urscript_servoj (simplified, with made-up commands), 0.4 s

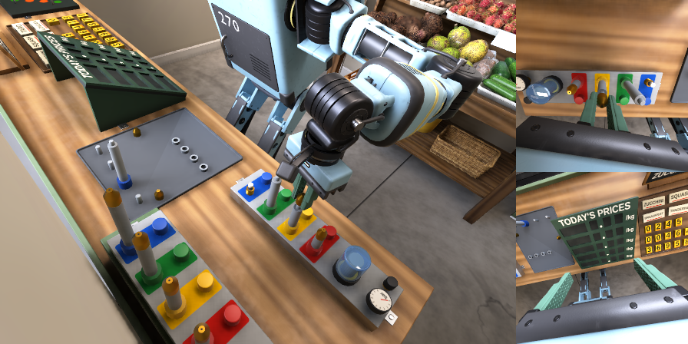R joints 139 38 -77 97 115 -114 67, 438 -193 374, 0 0 -100, 0 -100 0, 110. L joints 91 86 -59 103 90 -98 4, 407 527 145, 0 0 -100, -20 -98 0, 19. Torso joints 432. Base. Camera 739 676 575, -53 -43 -73, -72 68 12
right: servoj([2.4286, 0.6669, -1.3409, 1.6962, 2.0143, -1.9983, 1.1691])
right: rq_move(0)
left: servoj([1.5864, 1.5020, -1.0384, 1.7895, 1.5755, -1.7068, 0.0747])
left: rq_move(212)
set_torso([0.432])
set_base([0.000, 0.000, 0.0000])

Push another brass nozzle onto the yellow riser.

left: servoj([1.5802, 1.5037, -1.0420, 1.7939, 1.5748, -1.6977, 0.0776])
left: rq_move(231)
set_base([0.000, 0.000, -0.0003])
